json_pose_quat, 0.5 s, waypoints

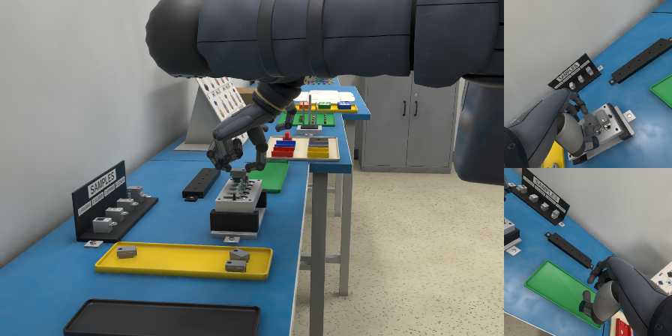R 553 -306 109, 0 0 -100, 94 33 0, 6, tips 17 32 107, 18 62 108, 7 43 74, -10 40 66, -22 39 59. L 501 -44 84, 0 -2 -100, -94 -33 1, 14, tips 18 -26 107, 18 -66 108, 7 -45 62, -10 -42 56, -22 -42 51. Base. Camera 73 739 331, 44 -86 -26, -89 -45 -1
{"right": {"position": [0.553, -0.306, 0.109], "rotation": [0.000, -0.578, -0.816, -0.001], "gripper": 0.006, "thumb": [0.017, 0.032, 0.107], "index": [0.018, 0.062, 0.108], "middle": [0.007, 0.043, 0.074], "ring": [-0.010, 0.040, 0.066], "little": [-0.022, 0.039, 0.059]}, "left": {"position": [0.501, -0.044, 0.084], "rotation": [0.010, 0.815, -0.580, 0.007], "gripper": 0.014, "thumb": [0.018, -0.026, 0.107], "index": [0.018, -0.066, 0.108], "middle": [0.007, -0.045, 0.062], "ring": [-0.010, -0.042, 0.056], "little": [-0.022, -0.042, 0.051]}, "base": [0.000, 0.000, 0.000]}

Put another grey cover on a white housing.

{"right": {"position": [0.554, -0.306, 0.109], "thumb": [0.018, 0.032, 0.107], "ring": [-0.010, 0.041, 0.066], "little": [-0.021, 0.039, 0.059]}, "left": {"position": [0.500, -0.044, 0.071], "rotation": [0.010, 0.813, -0.582, 0.003], "gripper": 0.000, "thumb": [0.017, -0.033, 0.103], "index": [0.019, -0.056, 0.104], "middle": [0.007, -0.045, 0.063], "ring": [-0.011, -0.042, 0.057], "little": [-0.021, -0.042, 0.051]}}
